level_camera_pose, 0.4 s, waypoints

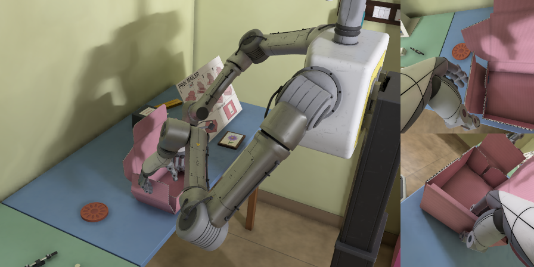R -32 1026 1477, 1 99 11, -45 10 -89, 3, tips 17 41 132, 23 60 133, 6 60 132, -11 60 130. L -97 899 1210, 30 92 24, 94 -33 10, 73, tips 11 -7 134, 25 -98 135, 7 -95 135, -11 -96 132. Base. Camera 1051, 2 51 86, 100 -3 0
R492757619501599511455510411003t500500500i500500500m500500500r500500500 L476725553530592524594467510073t500500500i500500500m500500500r500500500 B500500500

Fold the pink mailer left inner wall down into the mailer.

R492760620502599511455511412000t503531485i499486494m500495498r500497499 L480725555514596524599485501089t499508500i501492500m500492500r500492500 B500501500
